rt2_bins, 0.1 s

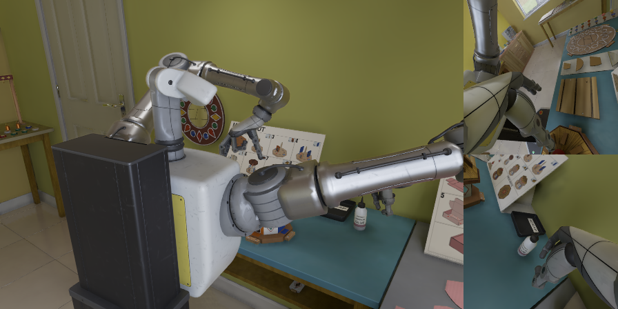R 577 -402 97, 0 0 -100, 82 58 0, 8, tips 17 33 122, 18 68 124, 7 47 80, -11 44 71. L 450 33 256, 0 0 -100, 55 -83 0, 104, tips 9 10 133, 26 -113 135, 7 -113 135, -11 -43 71. Base. Camera -507 -497 650, 81 48 -33, 50 -86 -3

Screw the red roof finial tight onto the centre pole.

1 128 128 128 128 128 128 235 128 128 128 128 128 128 128 128 128 128 128 128 128 128 128 128 128 128 0 128 128 128 128 128 128 128 128 128 128 128 128 128 128 128
